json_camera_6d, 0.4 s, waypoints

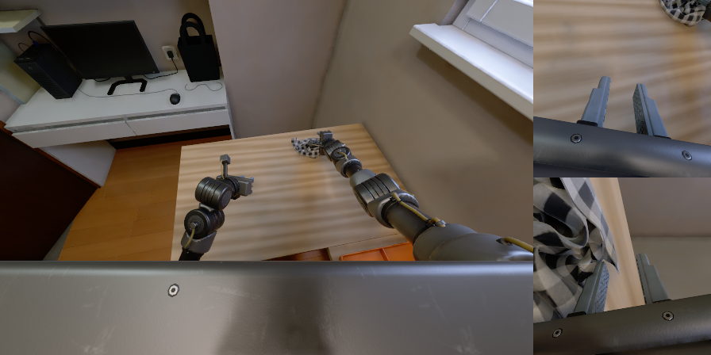R 281 -214 950, -5 -47 88, -8 -88 -48, 34. L -74 7 662, 30 -17 94, 95 17 -27, 28. Base. Head 0 58. Camera 744, 0 -53 -85
{"right": {"position": [0.281, -0.214, 0.950], "rotation": [-0.996, 0.094, -0.006, -0.080, -0.875, -0.477], "gripper": 0.034}, "left": {"position": [-0.074, 0.007, 0.662], "rotation": [0.116, -0.970, -0.213, 0.946, 0.173, -0.274], "gripper": 0.028}, "base": [0.000, 0.000, 0.000], "head": [0.000, 1.014]}

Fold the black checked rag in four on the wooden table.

{"right": {"position": [0.276, -0.216, 0.954], "rotation": [-0.996, 0.094, -0.006, -0.080, -0.876, -0.476], "gripper": 0.034}, "left": {"position": [-0.074, 0.007, 0.662], "rotation": [0.115, -0.970, -0.213, 0.946, 0.173, -0.274], "gripper": 0.028}, "base": [0.000, 0.000, 0.000], "head": [0.000, 1.013]}
